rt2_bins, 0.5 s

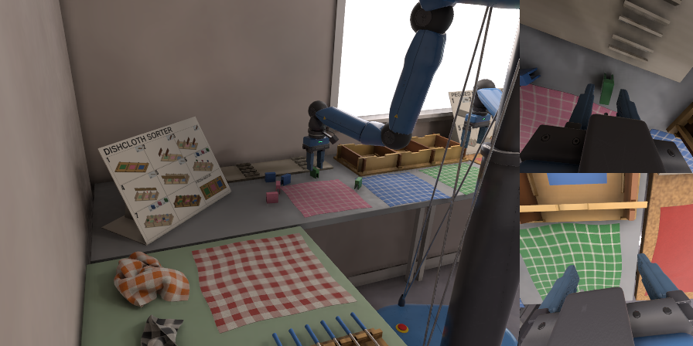R 465 -164 112, 0 0 -100, 50 -86 0, 93. L 335 494 47, 0 0 -100, 52 -86 0, 37. Base. Camera -1168 651 629, 92 4 -38, 4 -100 0

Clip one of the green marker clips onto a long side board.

0 128 128 128 128 128 128 4 129 128 112 128 128 130 154 128 128 128
